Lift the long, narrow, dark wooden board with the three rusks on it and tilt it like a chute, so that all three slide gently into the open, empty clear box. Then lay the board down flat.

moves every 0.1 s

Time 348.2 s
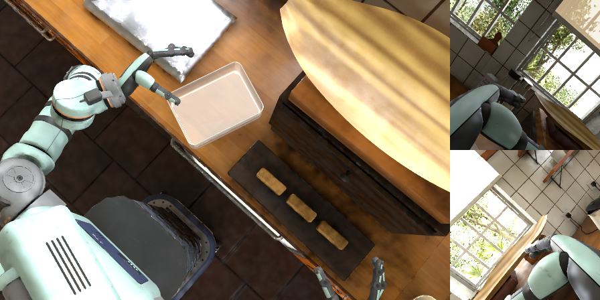C580 R548669229489495599599510512081t513490603i518589604m503590605e528722131 L478677314597508478479495402081t513510603i518411604m503411605e409736332

R498498500 L498499500
R498496499 L498496499e496496501
R497491499e498491497 L497490499e490487503
R497484498e496482495 L497484498e485479503
R497478498500500499500e496476494 L497479498e483474501
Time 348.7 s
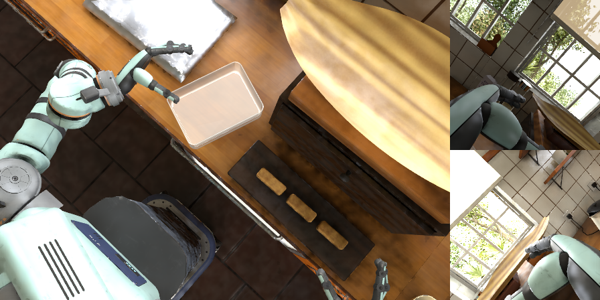C580 R548664229489495599599510512081t513490603i518589604m503590605e528718130 L478672314597508479479495402081t513510603i518411604m503411605e406730333

R497473499e497471495 L497473499500500499500e485470500
R498472499e498469496 L497472500e488469500
R499476500e498473497 L498476500e490474499
R499477501e498475498 L499477500e492476498
R499478501e498476497 L499478501e492477497
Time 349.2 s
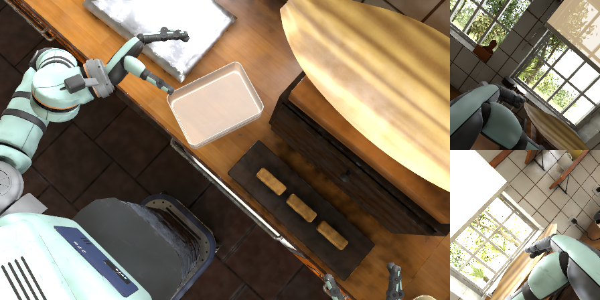C580 R547650229488495599599509512081t513490603i518589604m503590605e526702128 L477658314597507479479495402081t513510603i518411604m503411605e400714333

R499479500e498477497 L499480501e493479497
R498479500e498478498 L498480500e494479497
R498480500e498478498 L498480499e495480497
R499479500e498477498 L499479500e495479497
R499478500e499477498 L499479501e495478498
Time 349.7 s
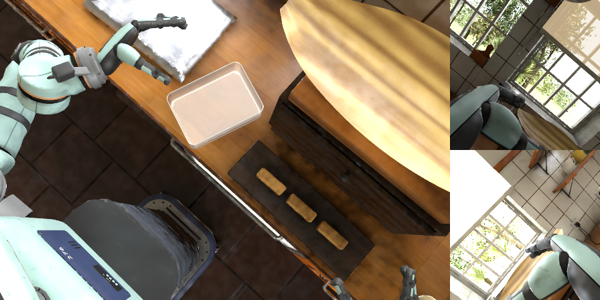C580 R548639229489495599599509512081t513490603i518589604m503590605e525689127 L478647314597507479479496402081t513510603i518411604m503411605e396702332

R499480500e499479499 L499481501e495480498
R499481501e499480499 L499481500e495480498
R499483501e499482499 L498483500e494481497
R498488500e498487499 L498489500e494487497
L499495500500500501500
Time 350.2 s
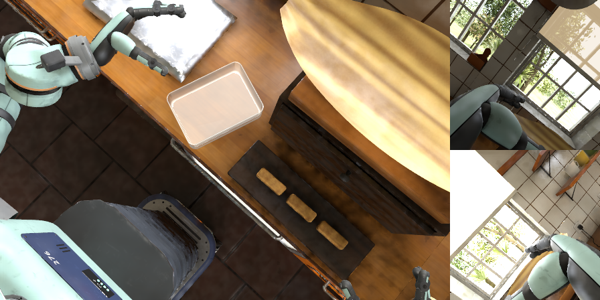C580 R548631229489495599599509512081t513490603i518589604m503590605e525679126 L478640314597508479479495402081t513510603i518411604m503411605e393692331

hold
R499499500500500501500
L498498500
hold
R498498499499500499500
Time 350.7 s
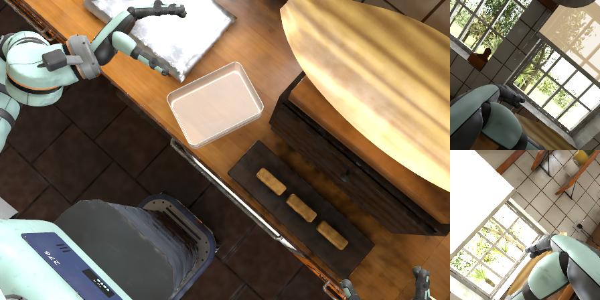C580 R548632229489495599599510512081t513490603i518589604m503590605e525679126 L478640314597508479479495402081t513510603i518411604m503411605e393692331

R498503500497499497500
R499509503494498494500
R500516505491496490500
R500523506488494488500 L499498500
R499526506486494486500
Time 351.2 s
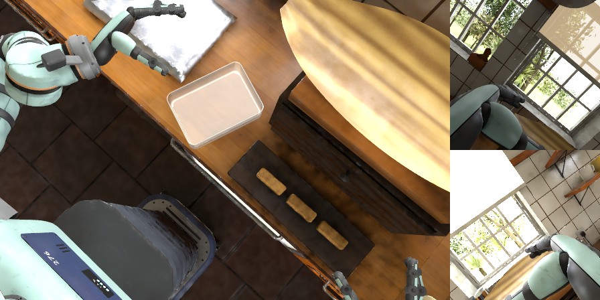C580 R548642231482514597598496518081t513490603i518589604m503590605e524681126 L478640314597508479479495402081t513510603i518411604m503411605e393692331

R499528507486493484500
R499528507487492484500
R499528507487492484500
R498529507487491483500
R498529507487491483500
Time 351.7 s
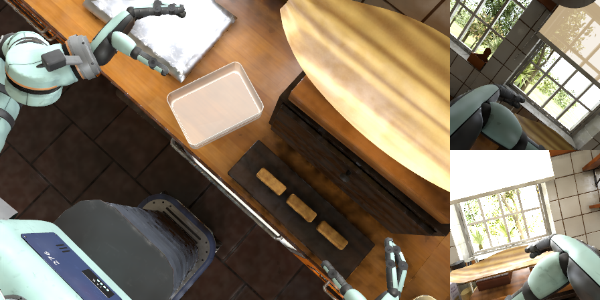C580 R548660235477544587589473537081t513490603i518589604m503590605e523683125 L478640314597508479479495402081t513510603i518411604m503411605e393692331

R498529507488490483500
R498529507488490482500
R498530507489489482500
R498530506489489482500e503505505
R498530506489488481500
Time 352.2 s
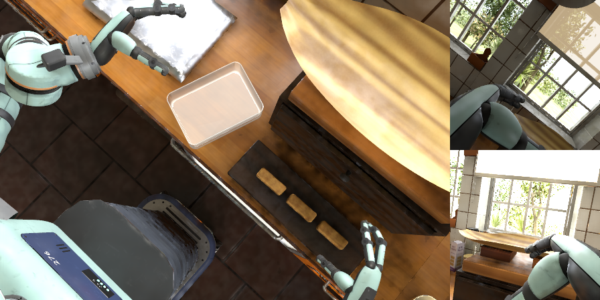C580 R548678239480568570567457560081t513490603i518589604m503590605e524684127 L478640314597508479479495402081t513510603i518411604m503411605e393692331

R498531507490487481500
R498531508490487481500
R498531507491487481500
R497531507491486481500
R498532507491485481500
